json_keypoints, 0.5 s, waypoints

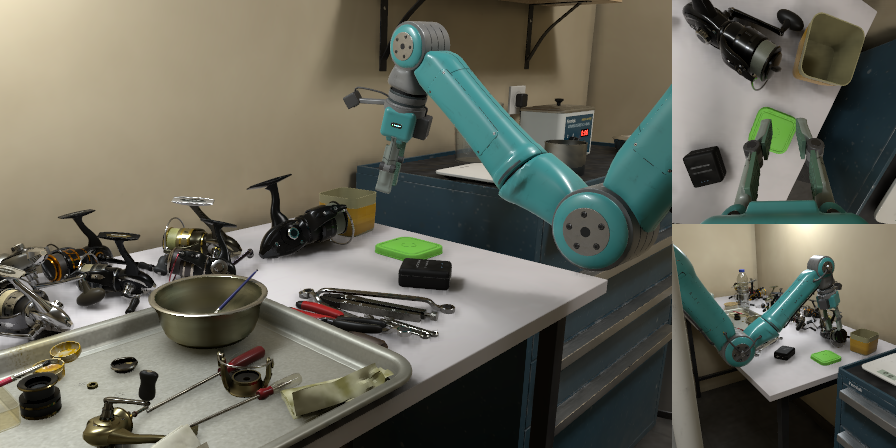R 913 -30 124, 28 -3 -96, 42 -89 15, 30. Camera 199 799 327, 69 -68 -25, -70 -71 0
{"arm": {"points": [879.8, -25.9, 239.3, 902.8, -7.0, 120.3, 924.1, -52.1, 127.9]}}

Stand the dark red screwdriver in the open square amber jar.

{"arm": {"points": [793.8, 147.1, 238.6, 818.9, 167.2, 121.0, 851.7, 140.7, 131.5]}}
